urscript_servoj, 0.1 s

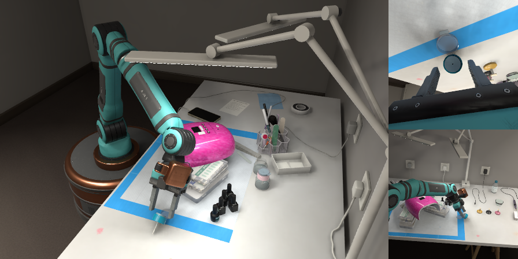R joints -9 19 97 -37 53 82, 877 16 803, 33 -44 -84, 80 60 0, 61. Camera 1534 -151 1551, -76 33 -55, 41 91 -2
servoj([-0.1521, 0.3242, 1.6909, -0.6481, 0.9285, 1.4261])
rq_move(113)

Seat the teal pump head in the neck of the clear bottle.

servoj([-0.1389, 0.3441, 1.6982, -0.6617, 0.8998, 1.4355])
